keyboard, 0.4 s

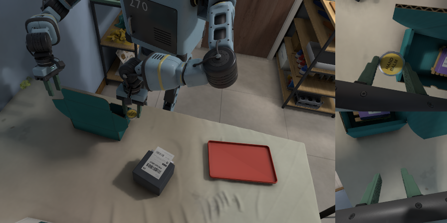R -436 731 695, 6 96 -27, -25 -25 -93, 40. L -98 743 599, -4 99 -13, -96 0 28, 48. Base. Camera 863, 5 77 64, 100 -7 0

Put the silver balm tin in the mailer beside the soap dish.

L> a78 f10 w16 e1 x10
